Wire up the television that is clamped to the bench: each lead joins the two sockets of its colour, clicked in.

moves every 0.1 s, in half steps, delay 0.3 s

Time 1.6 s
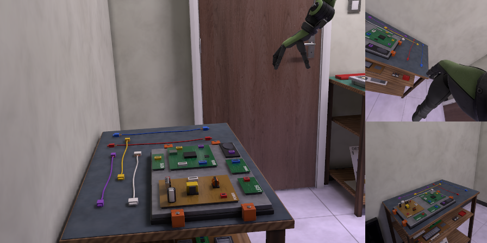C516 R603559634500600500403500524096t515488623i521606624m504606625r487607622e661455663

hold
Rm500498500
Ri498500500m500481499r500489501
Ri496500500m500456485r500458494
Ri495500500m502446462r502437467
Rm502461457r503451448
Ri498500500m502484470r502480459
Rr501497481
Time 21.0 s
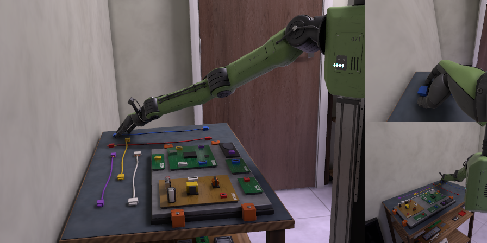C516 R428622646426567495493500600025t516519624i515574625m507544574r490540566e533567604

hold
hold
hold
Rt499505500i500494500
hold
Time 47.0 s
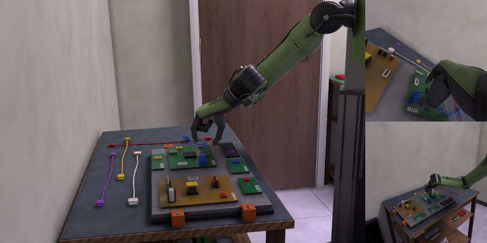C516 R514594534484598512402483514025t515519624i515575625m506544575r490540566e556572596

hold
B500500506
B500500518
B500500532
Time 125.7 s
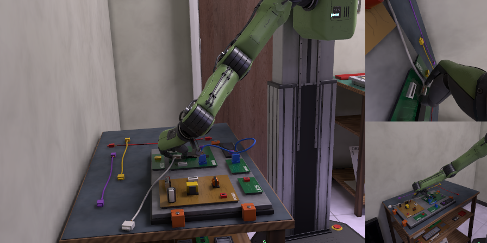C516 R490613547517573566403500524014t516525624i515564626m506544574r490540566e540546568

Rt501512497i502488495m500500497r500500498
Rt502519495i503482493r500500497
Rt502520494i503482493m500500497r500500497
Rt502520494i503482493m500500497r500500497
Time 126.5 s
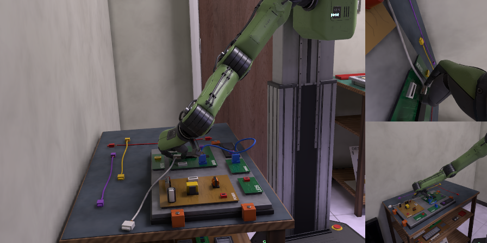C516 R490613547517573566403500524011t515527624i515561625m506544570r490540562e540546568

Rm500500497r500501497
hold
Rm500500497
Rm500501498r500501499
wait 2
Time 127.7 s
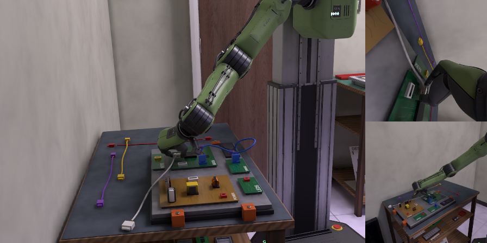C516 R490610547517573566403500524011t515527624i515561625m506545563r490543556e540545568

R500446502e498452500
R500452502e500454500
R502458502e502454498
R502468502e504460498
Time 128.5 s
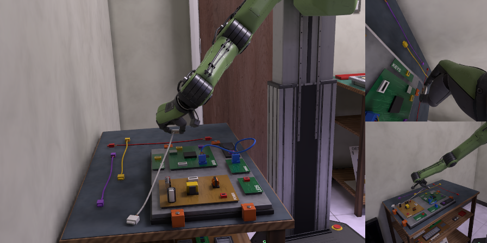C516 R490591547517573566403500524011t515527624i515561625m506545563r490543556e540524568

hold
hold
R498502500495504509500t502520494i504479492
R494510499488508521500t502521494i504478492
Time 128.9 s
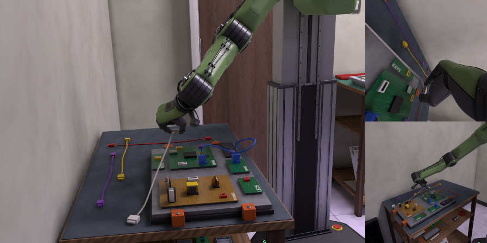C516 R490592547517573566403500524011t516528624i515562626m506545563r490543556e540525568

R488520499476514535500t502521493
R486528498464518548500i503478491
R488530499456520553500
R492530499452518551500
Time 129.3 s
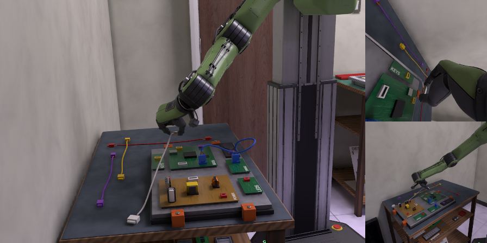C516 R489594547509580559405489530011t516527624i517562626m506545563r490543556e540526571

R494530495446514546500
R499528494441510539500
R503526488436504533500
R510520487431496524500
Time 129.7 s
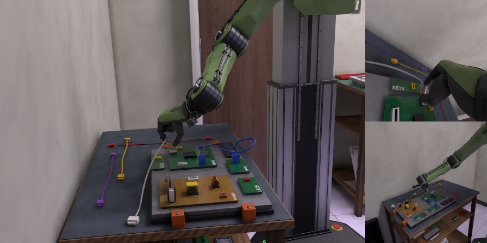C516 R486601545483594529417471548011t516528624i518561626m506545563r490543556e538532583

R514508483430480514500
R518494480435464503500
R525480479453444492500t504521493
R530474481475430489500
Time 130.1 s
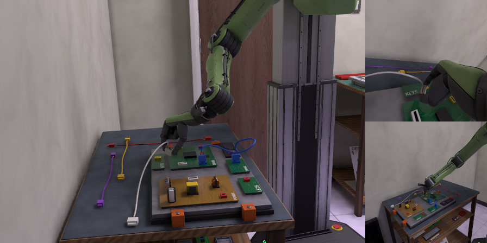C516 R487605541466592483420481557011t516528624i518561626m506545563r490543556e533532600

R530478485501424492500
R525490491516428498500
R517514496516452498500
R508532499510478497500
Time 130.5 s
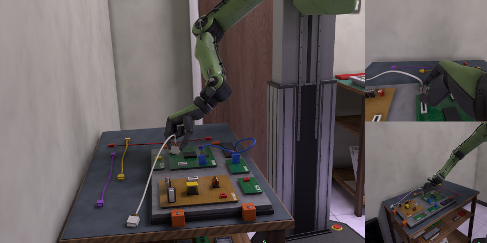C516 R493600536488588453402496518011t517528624i518561626m506545563r490543556e520517613

R502526500
hold
R498500502500500500500
R500500502
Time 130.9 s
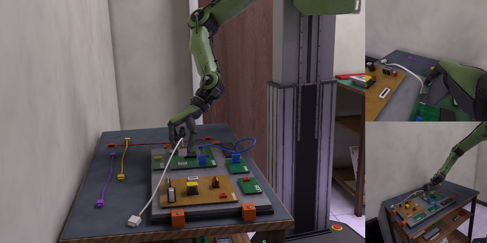C516 R496604536499591459400497496011t517528624i518561626m506545563r490543556e520516614

R500500500
R500504500
R498508502500502500500
R498510504
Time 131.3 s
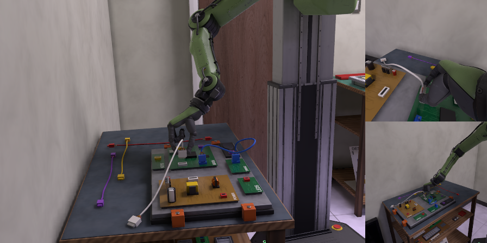C516 R495604536499591459400497496011t517528624i518561626m506545563r490543556e520516615

R498510502502502500500
R498512502
R500510500
R498506500
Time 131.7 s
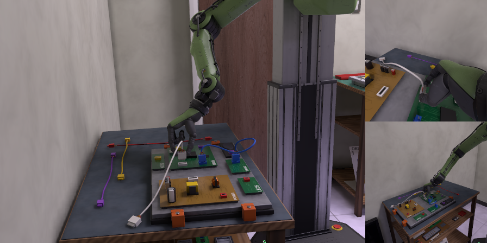C516 R495606536499592460400497497011t517528624i518561626m506545563r490543556e521518615

R500504498t504521493
R502502496
R504500496500500500500
R502500502
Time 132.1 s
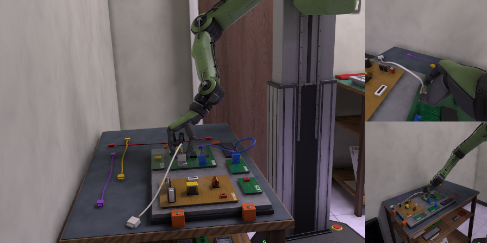C516 R494608536499592461400497497011t517527624i518561626m506545563r490543556e522520614

R501500506502500500500
R499500506
R498500502
R496502498
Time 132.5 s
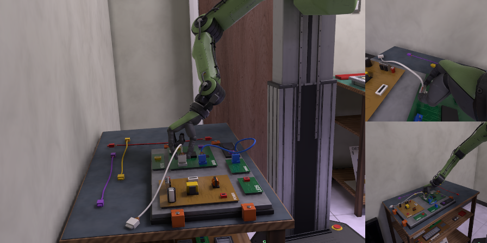C516 R495608536499592461400498497011t519527624i518561626m506545563r490543556e522520614

R499502494
R503500494
R504500498
R506500503
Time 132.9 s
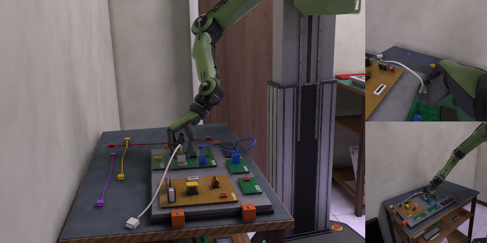C516 R494608536499592461400497497011t519527624i518561626m506545563r490543556e522520614

R504500504t500521493
R497502506
R494502501502494500500
R492502497502486500500
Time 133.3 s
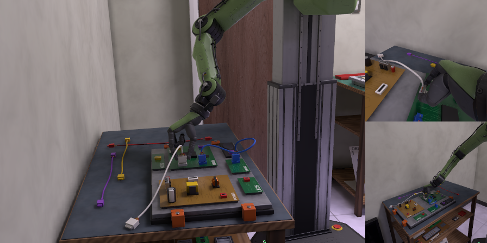C516 R495609536499592462400497497011t519528624i518561626m506545563r490543556e523521614

R494502495504482500500
R496502496504482500500
R502502498502492500500
R506502503500508500500
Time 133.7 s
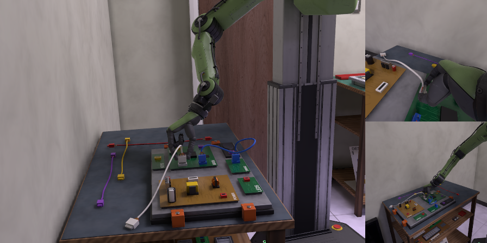C516 R494609536502593463401497489011t519527624i518561626m506545563r490543556e522519614

R507504505500522502500
R507504505498532502500
R504504504498528502500
R498504504
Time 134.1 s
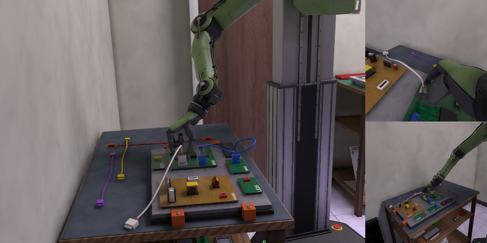C516 R495609536501593463401497490011t519528624i518562626m506545563r490543556e522519615

R494504503502496500500
R491504505504480500500
R491504505506472501500
R496504504506472501500
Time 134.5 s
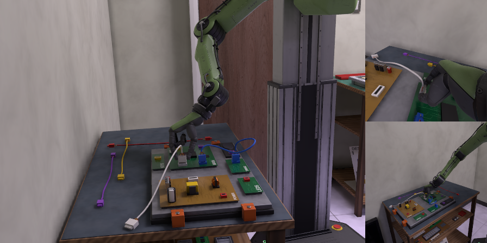C516 R495609537495593463400496502011t519528624i518561626m506545563r490543556e524522614

R498506504504486500500
R500506504502504500500
R500506504500512500500t498521494
R500506502500508500500
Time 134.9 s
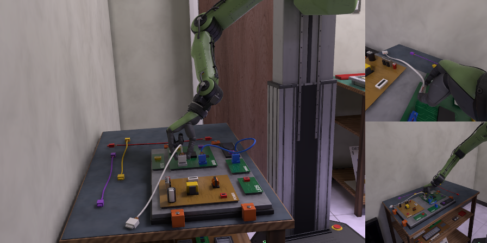C516 R495609537501594465401496486011t520528624i518561626m506545563r490543556e522519615

hold
hold
R498506504502498500500t499530488i503470485
R498506504502492500500t503546475i508455470m500500501r500500501
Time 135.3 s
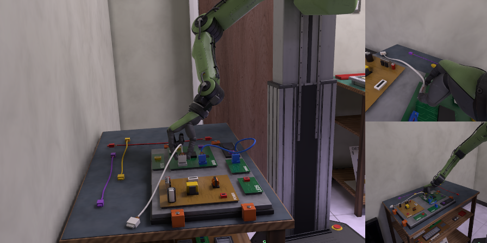C516 R495609537499594465400496491011t520527624i518561626m506545563r490543556e522520615

R496506504504486500500t504553467i510450461
R493508505504484500500t504553466i512449460m500499500r499500500
R491508507504490500500t503549468i514447458m500500499r500500499
R491510507502506502500t501544472i515442456
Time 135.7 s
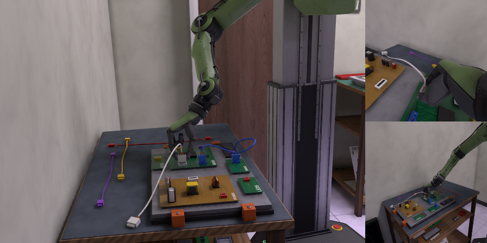C516 R495609537502594466401496485008t520531623i515563625m506545564r490543557e522519615

R493512505500522502500t499539475i515439455
R495512506500528502500
R493514505500522502500
R489512505502504500500t497537477i515438455
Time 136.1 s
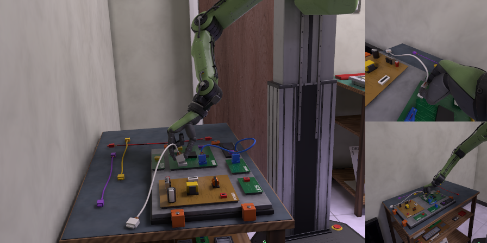C516 R496609537501594466401496487003t524539620i514570625m506545563r490543556e522520615

R487512505504490500500
Rt496532479i515434454
hold
R504502498500498500500t497529481
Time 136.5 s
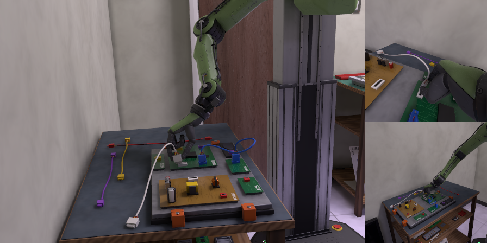C516 R494611538499594466400496492001t522545619i514576625m506545563r490543556e523521615

hold
Rt499528482i515430453
hold
hold
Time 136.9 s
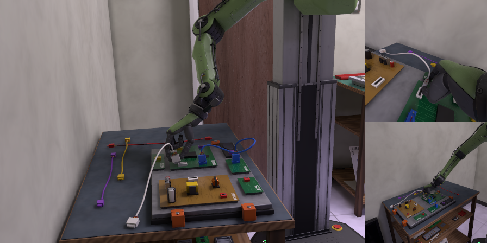C516 R494611538500594467401496489000t517546618i513578625m506545563r490543556e523521615

hold
hold
Rt511528483i512431455
hold
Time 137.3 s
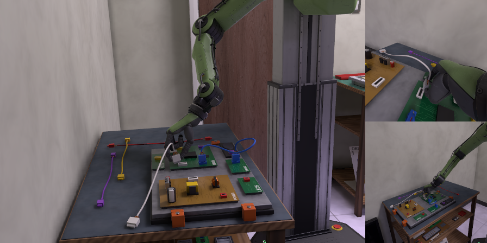C516 R494611538500594467401496489000t509546618i516577625m506545563r490543556e523521615

R500502502t515526484i511435461r500501500
R500494502498500500500t514520490i509439469m500500499r500501499
R500484500496500500500t512514494i507444476
R503480494494504499500t510509497i507451482
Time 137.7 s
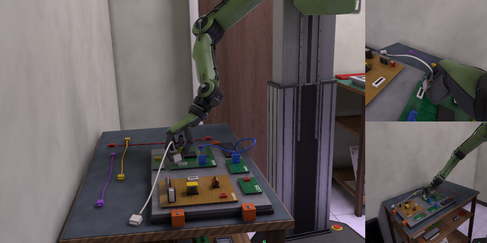C516 R494611538500594467401496489000t506546618i517576624m506545563r490543556e523521615

R505480493492506499500t507509497i505460486
R505478491492508499500t506517495i505468488
R503478490492508499500t505525492i504478491
R503486494t504526492i503481492m500500501
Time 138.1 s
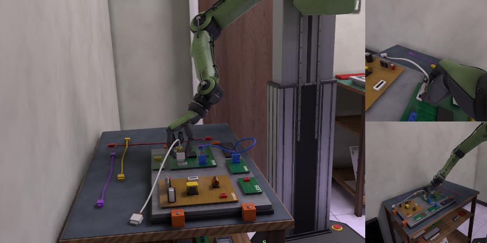C516 R495607537499593463400496492012t514525625i516558624m507545562r490544555e521518615

R502494498496502498500t504525493i503482492r500500501
Rt504523494i503482493
R500500500500500500500t504522494
Ri503482493
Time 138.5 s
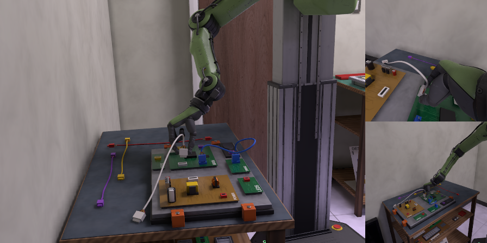C516 R495604536498592460400496495012t514524625i518558625m507545562r490544555e520516614

hold
Rt503521494
Ri503482493
Rt503520495
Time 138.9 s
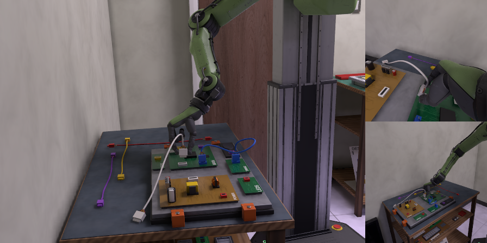C516 R495604536499591460400497496012t515525625i516559625m507545563r490544556e520516615

R498496498504500504500
R490488497511502513500
R480480498523506525500
R465474506544512537500
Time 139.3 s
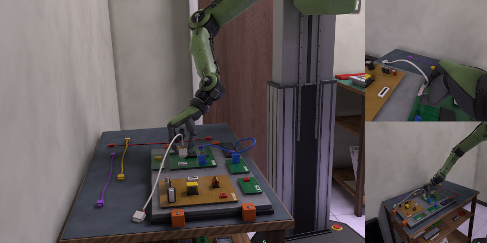C516 R495604536499591460400496496012t515525625i516559625m507545563r490544556e520516615

R458474515562516537500
R463482524571518526500
R469490525575522511500
R475492523577524495500
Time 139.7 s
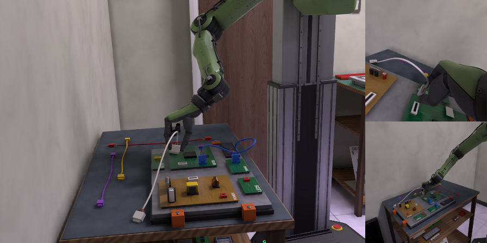C516 R489600537479596482402478498012t516525625i516559625m507545563r490544556e522519611

R488490521575524480500
R502486520570524466500
R512482519559522461500
R518482518540516464500
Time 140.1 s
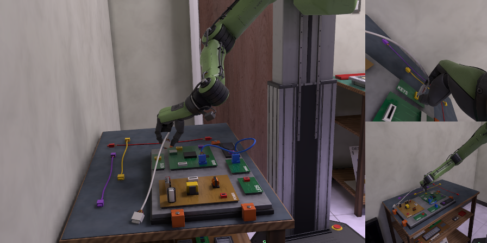C516 R483598544477590537403475500012t516525625i516559625m507545563r490544556e531529596

R515488514525510477500
hold
hold
hold
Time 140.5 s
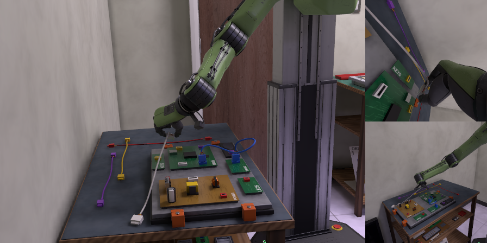C516 R486594549506573568400499509012t516525625i516559625m507545563r490544556e538528576

R500498500500500500500
Rt503521494i503483493
hold
R500500500
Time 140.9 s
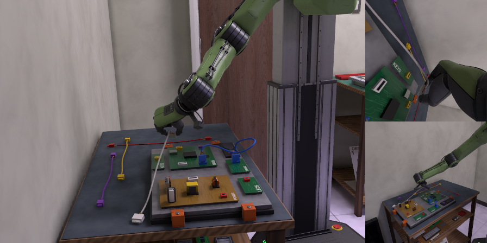C516 R487594550508571570400502510012t516525625i516559625m507545563r490544556e539527573

hold
hold
R500508500e500510500
R500524500e500526500
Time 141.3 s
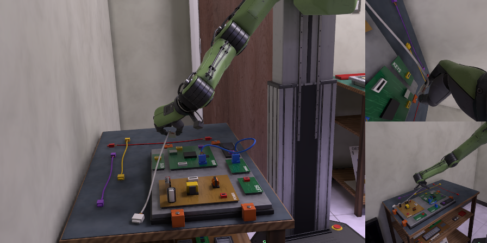C516 R487594550508571570400502510012t516525625i516559625m507545563r490544556e539527573

R500540500e500540500
R500552498e502546498
R500558498e502548498
R500554498e502548498
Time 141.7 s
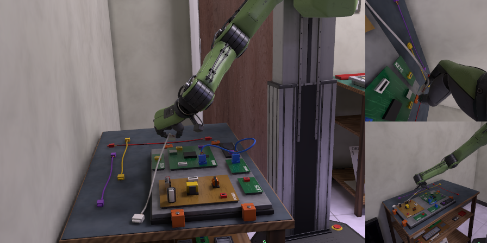C516 R487598550508571570400502510012t516525625i516559625m507545563r490544556e539531573

R500546498e500546500
R500532498e496544502
R500516500e496526502
hold
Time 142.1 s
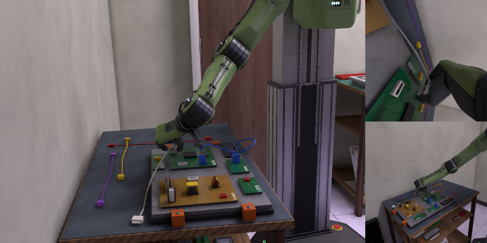C516 R487608550509571570401502510012t516525625i516559625m507545563r490544556e539539573

hold
hold
hold
Rt501516496i502486495
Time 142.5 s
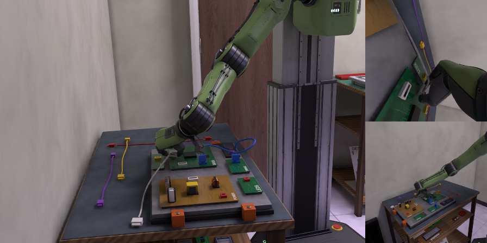C516 R487611549508571570400502510012t516525625i516560625m507545563r490544556e539544573

Rt501506499i501495499
Rt500499500i500501500
Rt500498500i500502500
R500500500t500497500i499502500
